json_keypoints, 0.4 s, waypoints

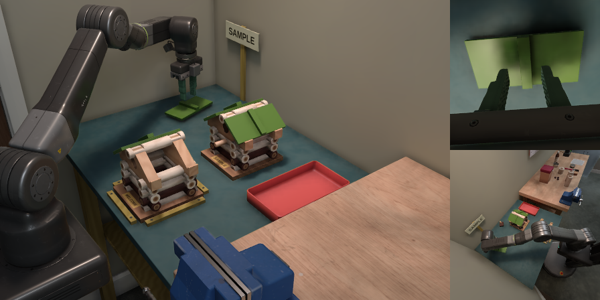R 710 347 65, 0 0 -100, 97 25 0, 39. Base. Camera -93 -884 743, 52 67 -52, 79 -62 -1
{"arm": {"points": [710.0, 346.6, 184.6, 681.2, 339.6, 64.6, 738.2, 354.2, 64.5]}, "base": [0.0, 0.0, 0.000]}

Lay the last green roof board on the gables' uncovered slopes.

{"arm": {"points": [710.2, 345.7, 151.2, 681.5, 338.7, 31.3, 738.5, 353.3, 31.2]}, "base": [0.0, 0.1, 0.000]}
